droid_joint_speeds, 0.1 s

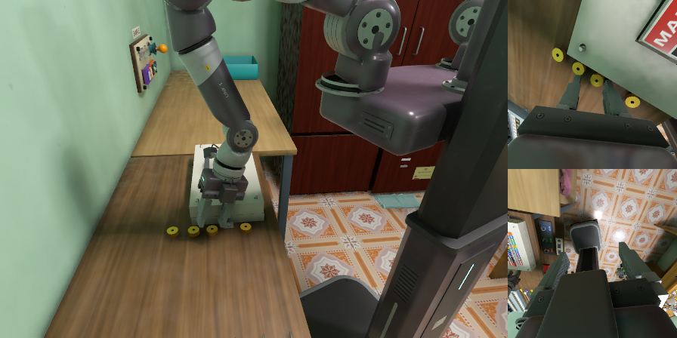R joints -8 9 8 115 0 48 8, 387 -143 371, 0 0 -100, 0 -100 0, 94. L joints 72 59 25 121 6 -43 98, 136 466 43, 3 31 -95, -9 -95 -31, 42. Torso joints 828. Base. Camera -372 630 502, 75 -40 -52, -46 -89 2

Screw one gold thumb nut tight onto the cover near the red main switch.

[0.01, 0.00, 0.00, 0.00, 0.00, 0.00, -0.01, 0.00, 0.00, 0.21, 0.03, -0.20, 0.00, -0.04, 0.01, 0.56, 0.000, 0.000, 0.000, 0.00]
